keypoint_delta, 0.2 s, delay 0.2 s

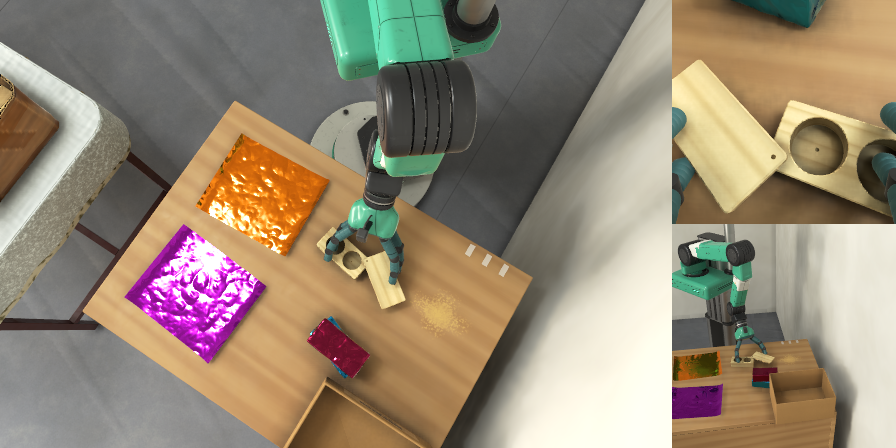R 46 983 133, -16 74 -65, -93 10 35, 121, tips 19 -69 147, 18 68 147, -18 68 147, -18 -70 146. Camera 1022, -1 98 21, 100 1 0

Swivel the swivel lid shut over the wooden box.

R507503477439497479481504553i500500500m500501499r500502500
